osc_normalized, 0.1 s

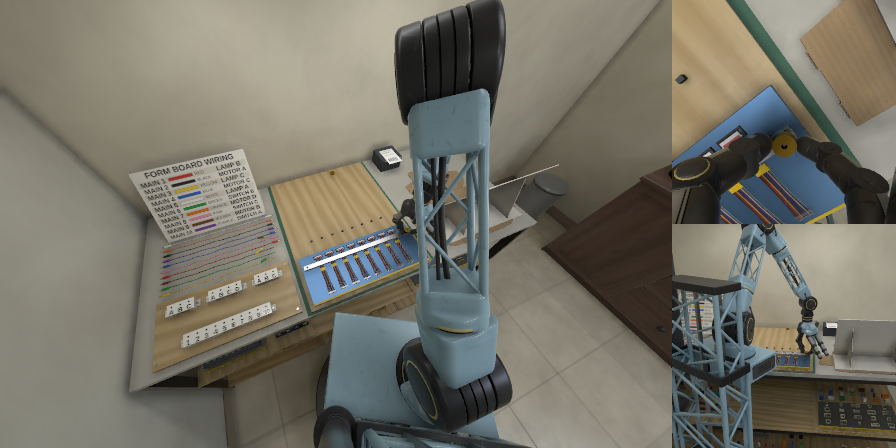R 586 -24 56, 0 1 -100, -19 -98 -1, 24, tips 0 -24 176, 30 121 160, 0 23 179, -30 124 157. Base. Head 7 54. Camera 13 212 828, 59 7 -81, 12 -99 0

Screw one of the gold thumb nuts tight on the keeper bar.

[0.000, 0.000, 0.000, 0.000, 0.000, 0.000, 0.91, 0.000, 0.039, -0.018, 0.000, -0.008, 0.008, 0.000, -0.091, -0.023, 0.000, -0.019, 0.011, 0.000, 0.000, 0.000, 0.000, 0.000]
